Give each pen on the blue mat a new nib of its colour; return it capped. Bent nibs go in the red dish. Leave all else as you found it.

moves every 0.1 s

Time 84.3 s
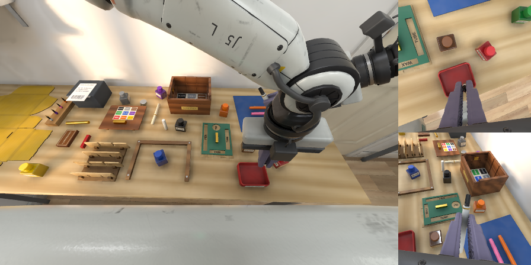C556 R549569327436571530542500591012e635534246 L544590285521598501596480482008e460493292 E500556

L503544497e513527510
L500538499e505533515
L500530500e503527511
L500518500e502514505
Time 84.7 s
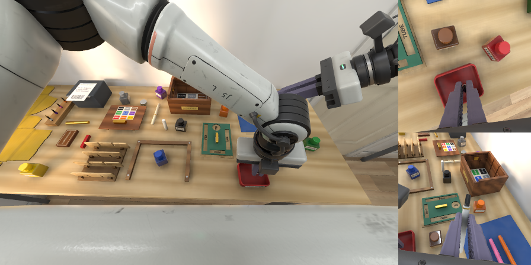C556 R549569327436571530542500591012e635534246 L545604284521598501596480481008e464505296 E500556

L500508500
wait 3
L500499500500500500518
hold
hold
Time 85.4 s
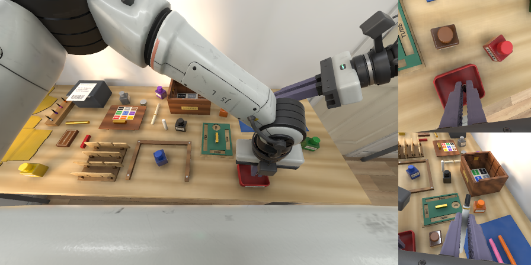C556 R549569327436571530542500591012e635534246 L545606284521598501596479482008e465506297 E500556

hold
hold
hold
L500496500
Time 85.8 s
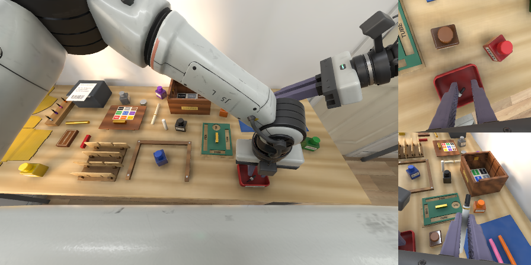C556 R549569327436571530542500591012e635534246 L545606284521598501596479481026e465506297 E500556

L500487500
L500477500
L500469501
L497462501
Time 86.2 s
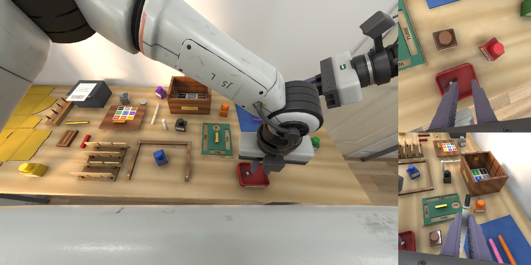C556 R549569327436571530542500591012e635534246 L545597284521598501596479482026e462502296 E500556

L494454503500499501500
L483457508501497502500
L467468514502496503500
L455481518502495503500
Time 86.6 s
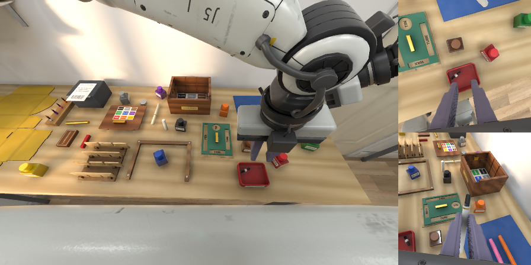C556 R549569327436571530542500591012e635534246 L537579288519598504597482485026e452493294 E500556

L451491521502494503500
L449498522502493504500
L449500522502493505500
L449500522502493505500
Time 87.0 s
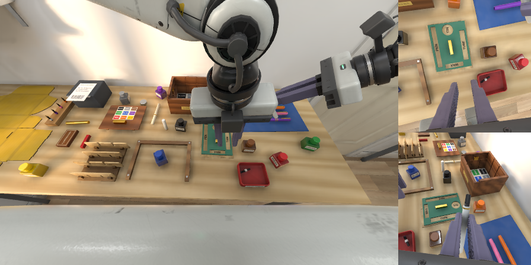C556 R549569327436571530542500591012e635534246 L515577297514599509599487494026e433490293 E500556

L449500522503493505500
L449501521503493504500
L448501521503493504500e463498487
L448500520503493504500
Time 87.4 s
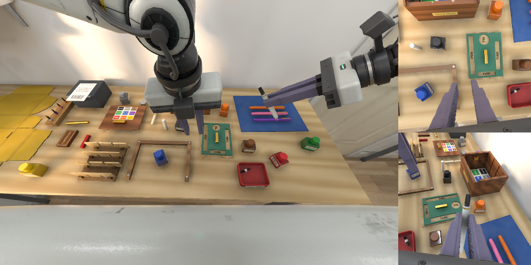C556 R549569327436571530542500591012e635534246 L492577306507599514600492504026e416489289 E500556

L448499518503494504500
L447500517503494504500
L448500518504493504500
L448500518504493504500e469504480
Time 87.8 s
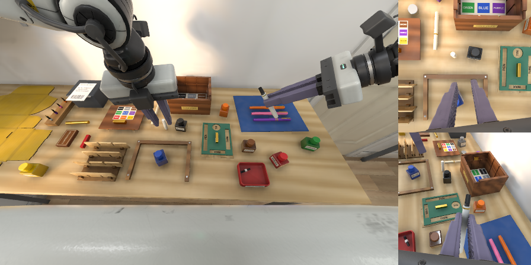C556 R549569327436571530542500591012e635534246 L469577314501598519599497514026e399492281 E500556

L448499518504493504500
R500500500 L447499517503493504500
L447500516503493504500
L447500516504493504500
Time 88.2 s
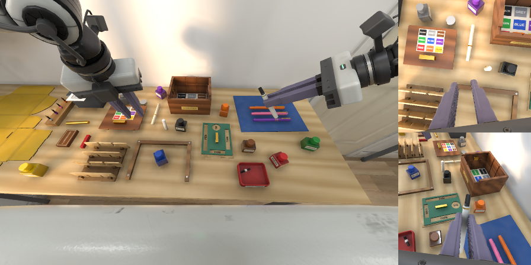C556 R549569327436571530542500591012e635534246 L449577321495597523597500522026e385496272 E500556

L447499515505493504500
L446499514505493504500
L446499513505493503500
L446500512505493503500e477528477
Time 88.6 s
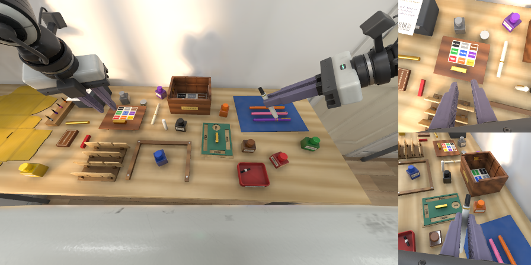C556 R549569327436571530542500591012e635534246 L423577328487595529594503534026e374505261 E500556

L446500512504493503500e480530479
L446500512504493503500
L446499512505493504500
L446499511505493504500
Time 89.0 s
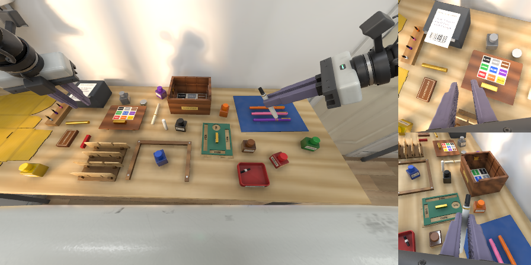C556 R549569327436571530542500591012e635534246 L399576333480592534590504544026e366516251 E500556

L446499510505493503500
L446499509506493502500
L446499508506493503500
L445499508506493503500
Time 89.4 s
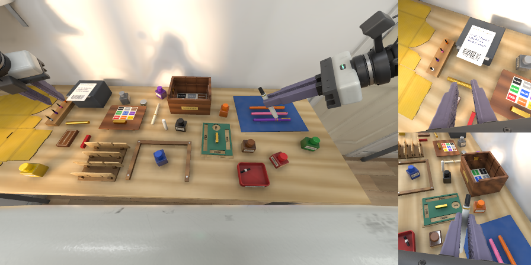C556 R549569327436571530542500591012e635534246 L375576337473588538585503553026e363524243 E500556

L445499508506494503500
L445500507506494502500
L446503507506493502500
L454513506505494502500
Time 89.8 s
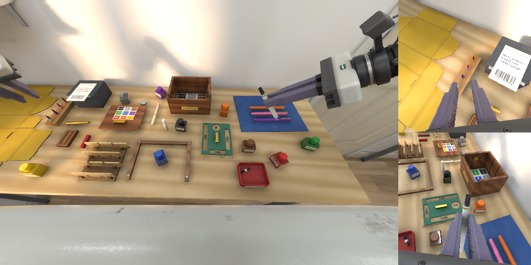C556 R549569327436571530542500591012e635534246 L351577340467584543579500561026e361528238 E500556

L468529505503496502500
L482536503502498502500
L494532501
L500521500
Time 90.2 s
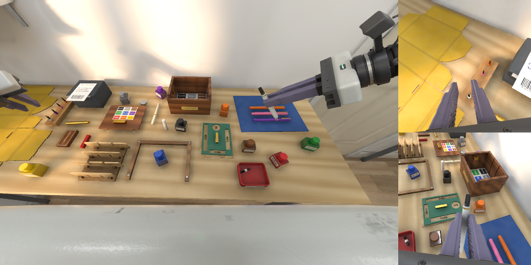C556 R549569327436571530542500591012e635534246 L341590341463582544577500564026e361530237 E500556

L501509500
hold
hold
L502508501
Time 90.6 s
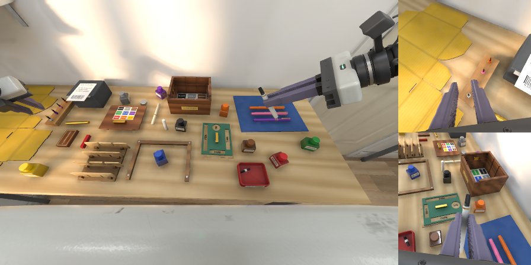C556 R549569327436571530542500591012e635534246 L342592341463582544577500564026e361531237 E500556

L503517502
L502521502
L501520501
L501519500
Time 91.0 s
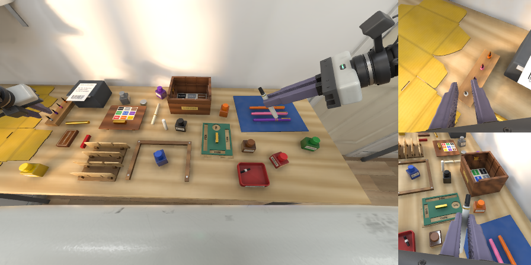C556 R549569327436571530542500591012e635534246 L342599342463582544577500564026e362531239 E500556

L500517500
L500510500
hold
hold
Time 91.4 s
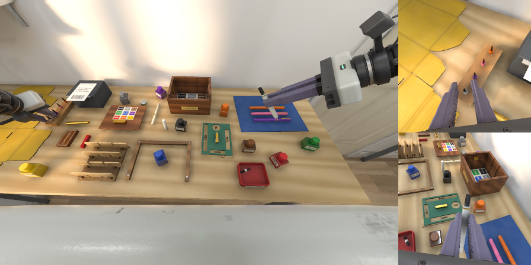C556 R549569327436571530542500591012e635534246 L342605342463582544577500564026e362531240 E500556

hold
L500500500500500499474
hold
hold
hold
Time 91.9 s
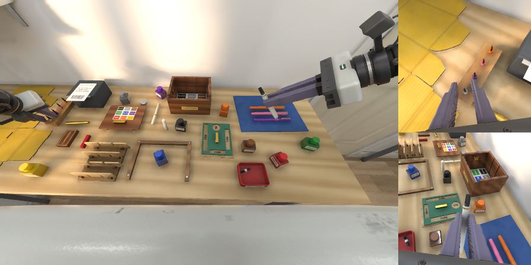C556 R549569327436571530542500591012e635534246 L343605342464582544577500564023e362531240 E500556

hold
hold
R499500500 L500498500
R492500500 L500491500
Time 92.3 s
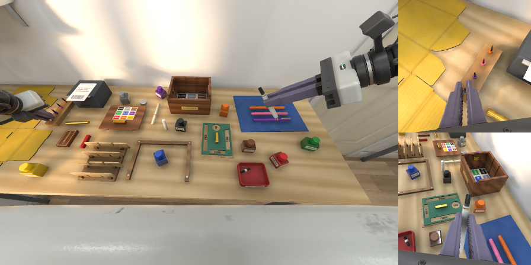C556 R549569327436571530542500591012e635534246 L342605342464582544577500564008e362531239 E500556

R482500500 L500483500
R470500501 L500473500
R461500501e491499529 L501463500
R456500501 L506455500500501500500
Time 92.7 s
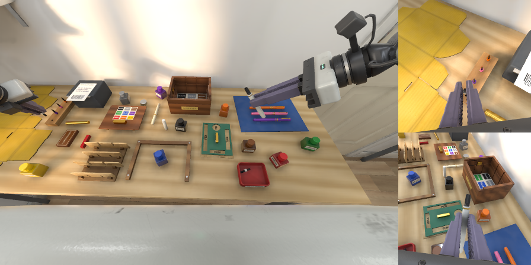C556 R537569327436571530542500591012e632534254 L343593342464582544577499564008e361531237 E500556

R455499500 L513452500500503498500
R456500500 L528458500500506495500
R459500500 L543468500501508493500
R467500500 L552478500501510492500
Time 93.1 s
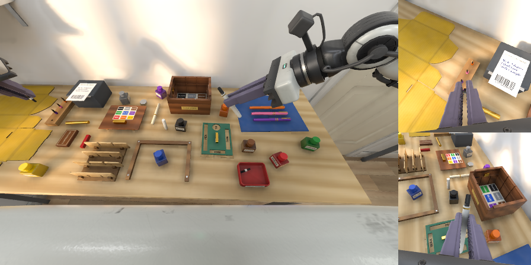C556 R518569327436571530542500591012e625534270 L355575342473584548582494558008e361530236 E500556

R477500500 L556485500501512491500
R489500500 L558488501501512491500
R497500500 L559490500501512491500
L559490499501512490500
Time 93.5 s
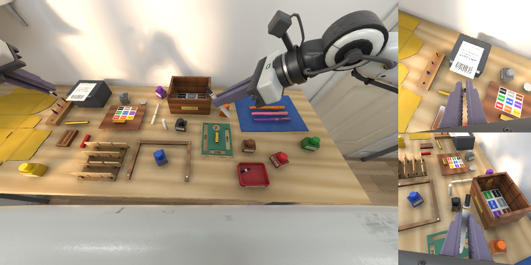C556 R511569327436571530542500591012e621535275 L376569342489585552588484545008e361529237 E500556

R500500500 L559489500501512490500
L559489500501512490500
L559490499501512490500e503489509
L558489499501512491500e502489510
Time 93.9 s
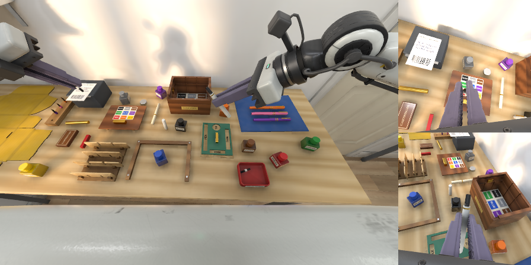C556 R511569327436571530542500591012e621535275 L402565342511584553591470528008e362525241 E500556

L558488499502512491500e503491512
L558490498501512490500
L558488498501513490500
L558488498501513491500
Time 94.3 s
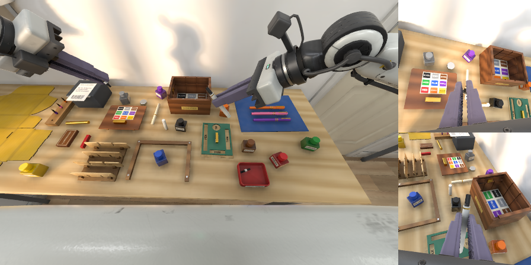C556 R511569327436571530542500591012e621535275 L431559341534579550589456508008e364521248 E500556

L558488498502512491500
L558488498502512490500e509489520
L558488498501512490500e511489523
L557487498501512490500e512490524
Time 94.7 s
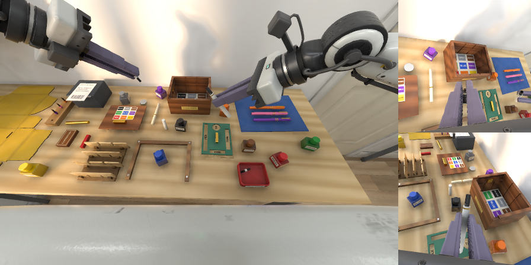C556 R511569327436571530542500591012e621535275 L456554340553573543583444492008e368516258 E500556

L557487497502512490500
L557487497502512490500
L557489496501512491500
L556493495501510492500
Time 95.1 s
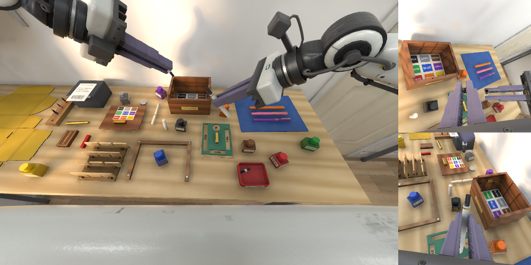C556 R511569327436571530542500591012e621535275 L481549339570564533571434477008e376514270 E500556

L552499494501509492500e520499526
L538508493
L523514493501502498500
L511512494
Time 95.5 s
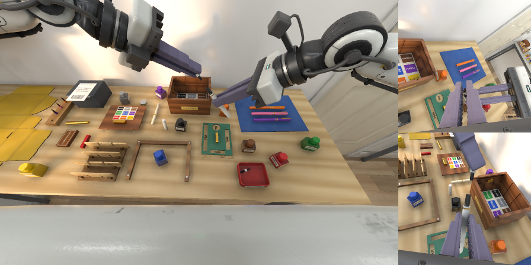C556 R511569327436571530542500591012e621535275 L499551336577558528564429470008e382513279 E500556

L504507497
L502503499
L502502499
hold
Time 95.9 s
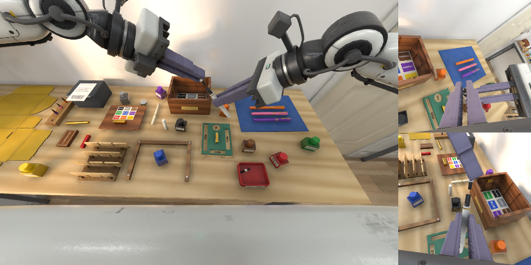C556 R511569327436571530542500591012e621535275 L500554335577558528564429470008e383513279 E500556

L500501500
hold
hold
hold
L501502499
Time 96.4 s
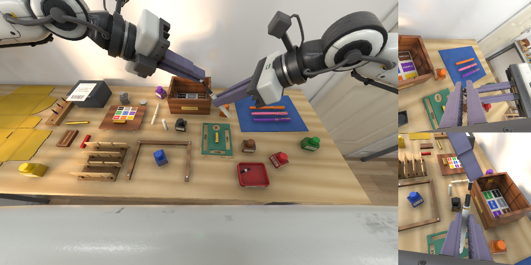C556 R511569327436571530542500591012e621535275 L501554335577558528564429470008e383513279 E500556

L502504499
L502504499
L502503499
L502503498
